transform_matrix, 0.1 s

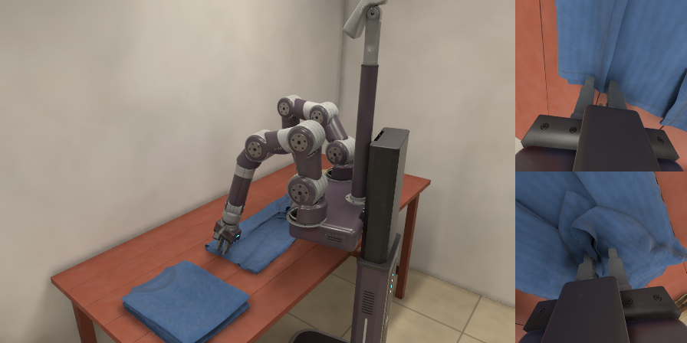R 287 -270 845, 26 -19 -95, 69 -64 32, 24. L 416 158 829, 33 -6 -94, -93 16 -33, 24. Base. Camera -332 1262 1690, 43 -82 -38, -89 -46 -2
right matrix: 0.671 0.695 0.261 0.287 0.741 -0.645 -0.187 -0.270 0.038 0.319 -0.947 0.845; gripper: 0.024
left matrix: -0.169 -0.930 0.327 0.416 -0.986 0.160 -0.057 0.158 0.001 -0.332 -0.943 0.829; gripper: 0.024
base: 0.000 0.000 0.000

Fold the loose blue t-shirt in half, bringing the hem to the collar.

right matrix: 0.681 0.694 0.233 0.272 0.731 -0.662 -0.166 -0.257 0.039 0.283 -0.958 0.845
left matrix: -0.169 -0.939 0.301 0.399 -0.986 0.160 -0.054 0.161 0.003 -0.306 -0.952 0.831
